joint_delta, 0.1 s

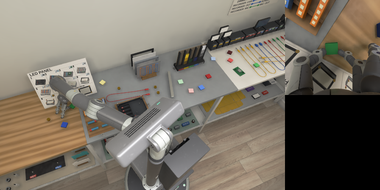R joints -31 79 -39 35 -114 -88 110, 777 270 24, -1 0 -100, -27 96 0, 35, tips 0 -32 176, 30 113 167, 0 27 178, -30 113 166. Torso joints 795. Base. Camera -167 292 1334, 43 -33 -84, -61 -79 0

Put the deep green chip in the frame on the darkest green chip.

R483469497550501510479485t500507498i500493504m500492498r500493504 B500500500
